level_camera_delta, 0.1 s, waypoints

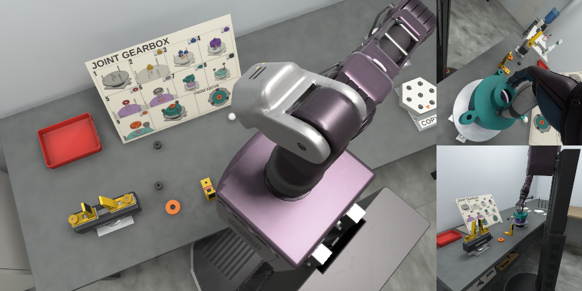R 151 1065 353, 1 100 -1, -93 0 -38, 45, tips 12 8 104, 20 66 105, 5 65 105, -8 35 47, -18 35 43. Base. Camera 1207, 0 95 32, 100 0 0

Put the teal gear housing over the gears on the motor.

R500515501500500500486t502523496i499487497m500489497r500498501l500500500 B500500499
